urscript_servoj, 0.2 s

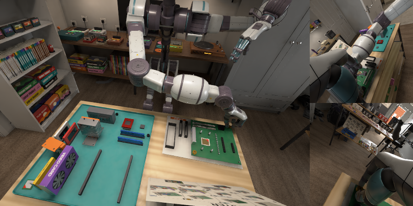R joints 91 -10 -91 76 70 -48 -3, 538 471 44, 0 5 -100, 4 100 5, 2, tips 21 41 153, 24 74 155, 9 54 87. L joints 121 119 -70 139 119 -74 -17, 331 429 386, 0 0 -100, -77 64 0, 119, tips 21 12 152, 34 -127 155, 9 -129 155. Torso joints 477. Base. Camera 1156 66 694, -74 -7 -67, -15 99 7
servoj([1.5969, -0.1731, -1.5819, 1.3203, 1.2250, -0.8370, -0.0442]) # right
rq_move(250) # right
set_thumb([0.021, 0.041, 0.153]) # right
set_index([0.024, 0.074, 0.155]) # right
set_middle([0.009, 0.054, 0.087]) # right
servoj([2.1088, 2.0694, -1.2300, 2.4221, 2.0720, -1.2922, -0.2939]) # left
rq_move(0) # left
set_thumb([0.021, 0.012, 0.152]) # left
set_index([0.034, -0.127, 0.155]) # left
set_middle([0.009, -0.129, 0.155]) # left
set_torso([0.477])
set_base([0.000, 0.000, 0.0000])

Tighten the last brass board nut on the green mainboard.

servoj([1.5932, -0.1678, -1.5906, 1.3507, 1.1166, -0.8411, 0.1204]) # right
rq_move(255) # right
set_thumb([0.023, 0.058, 0.149]) # right
set_index([0.026, 0.060, 0.150]) # right
set_middle([0.009, 0.054, 0.084]) # right
servoj([2.1087, 2.0694, -1.2311, 2.4203, 2.0724, -1.2920, -0.2957]) # left
set_thumb([0.022, 0.012, 0.153]) # left
set_index([0.034, -0.128, 0.155]) # left
set_base([0.000, 0.000, 0.0001])
